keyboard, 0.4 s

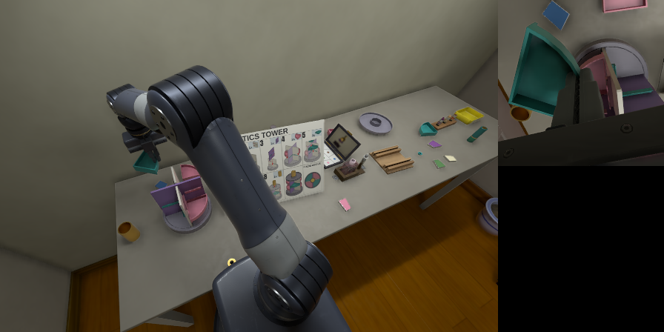R -314 543 465, 0 100 0, 88 0 47, 2. Base. Camera 760, 0 78 62, 100 0 0

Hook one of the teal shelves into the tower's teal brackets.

> d74 r36 w4 q20 x2
